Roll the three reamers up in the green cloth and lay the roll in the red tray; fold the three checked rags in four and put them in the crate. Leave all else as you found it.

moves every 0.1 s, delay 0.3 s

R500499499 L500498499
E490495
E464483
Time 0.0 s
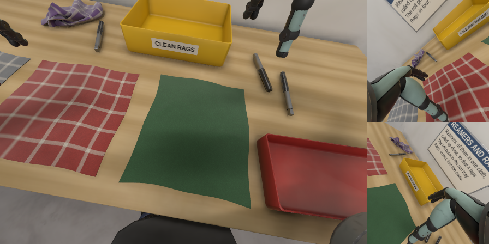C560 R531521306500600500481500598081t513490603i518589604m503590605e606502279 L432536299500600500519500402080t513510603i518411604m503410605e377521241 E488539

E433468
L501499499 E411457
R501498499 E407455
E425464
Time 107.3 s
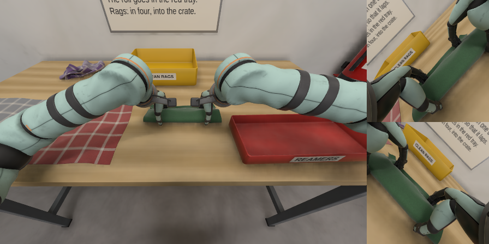C544 R516570333493600501490498600052t513507604i518573605m503572605e592534283 L482570333507600501492502400052t513493604i518427605m504428605e411551284 E500522

Rt500501500m500495500 Li500501500
Ri500495500m500494500 Lt500499500
Rt500501500 Lt500499500m500505500
Rm500494499 Lt500496500i500502500m500501500
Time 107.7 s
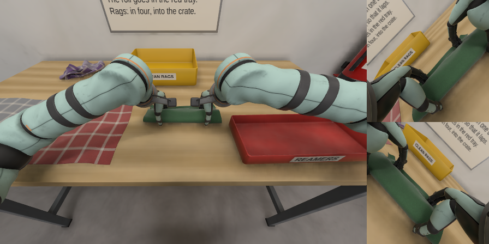C544 R516570333493600501490498600052t513505604i518570605m504570606e592534283 L482570333507600501492502400052t513494604i518429605m504430605e411551284 E500522

Ri500495499m500499499 Lt500489500i500507500m500503500
Lt501482499i500511500m500505500
Rt500502500i500495500 Lt501481498i500511499m500506499
Rt500505500i500498500m500499500
Rt500512500i500494500m500497500 Li499511499
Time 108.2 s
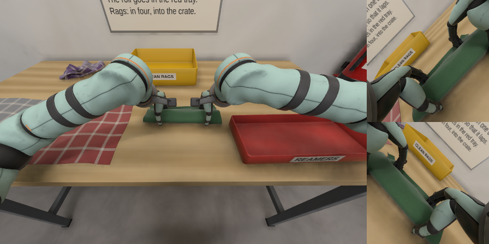C544 R516570333493600501490498600052t513503604i518568605m504568605e592534283 L482570333507600501492502400051t513493605i518429605m504430605e411551284 E500522

Rt500518499i500490499m500494499 Lt501483498i499512499m500507500
Rt500519498i500489498m500493499
hold
Ri499488498 Lt501483497m500507499
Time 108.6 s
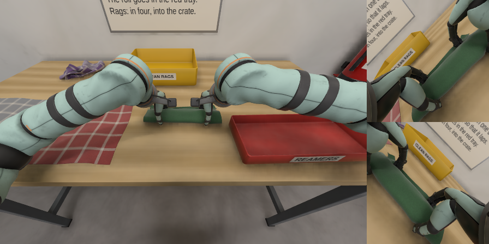C544 R516570333493600501490498600047t513507604i518567605m504566605e592534283 L482570333507600501492502400046t513490604i518431605m504431605e410551284 E500522

Lt501482497
hold
L500499499
R500498499t501518498 L500498499
R500496499 L500496499i500512498
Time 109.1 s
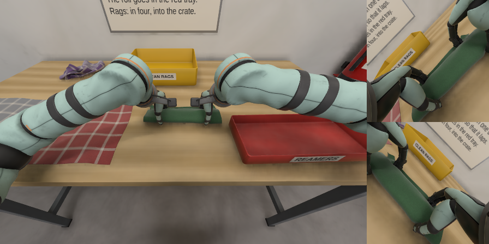C544 R516570333493600501490498600046t513507604i517566605m503566605e592534283 L482570333507600501492502400046t513490605i517431605m504432605e411551284 E500522

R500494499 L500494499m500507499
R500492498 L500492498
R500491498m500494499 L500491498i500512499m500507499
R500490498 L500490498
R500490498 L500489498
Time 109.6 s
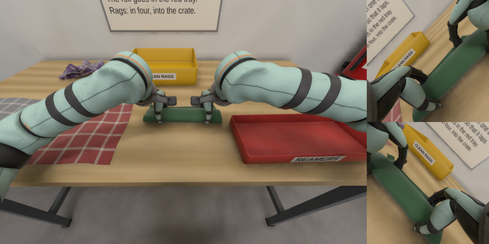C544 R517569333493600501490498600046t513507604i517566605m503566605e592533283 L482569333507600501492501400045t513490605i518431605m504432605e411551284 E500522

R499490499 L500490499
R499490499 L500491499
R500491498t500519498i500488498m500493499 L500491498
R500491498 L500491498
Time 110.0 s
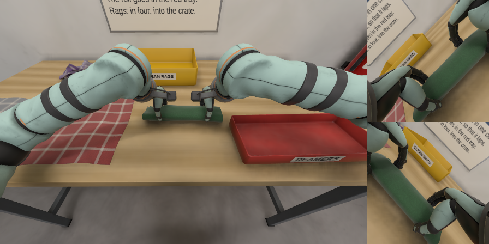C544 R517566333493600501490498600046t513507604i517566605m503565605e592531282 L482566333507600501492501400045t513490605i518431605m503432605e411549285 E500522

R500491498 L500491498
R500492498i500487498 L500492499
R500493499 L500493499
hold
